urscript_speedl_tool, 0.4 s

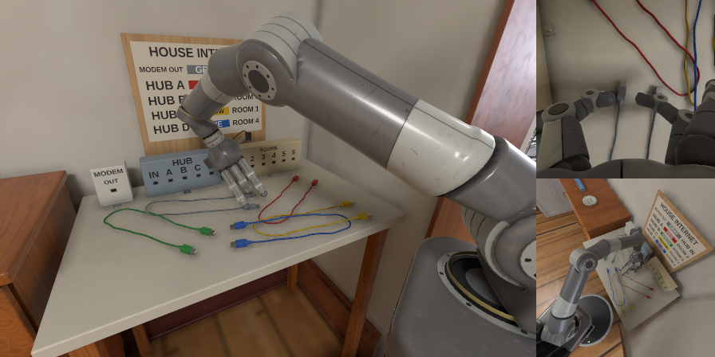R -62 362 721, 50 86 7, 28 -8 -96, 30, tips 0 -28 158, 30 125 156, 0 26 160, -30 125 156. Base. Camera 1223, 0 42 91, 100 -1 0

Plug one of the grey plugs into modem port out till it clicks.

speedl(in_tool([-0.046, -0.008, 0.063, 0.00, 0.00, -0.01]), a=5)
rq_move(205)
set_thumb([0.000, 0.000, 0.000])
set_index([0.000, 0.000, 0.000])
set_middle([0.000, 0.000, 0.000])
set_ring([0.000, 0.000, 0.000])
set_base([0.000, 0.000, 0.000])
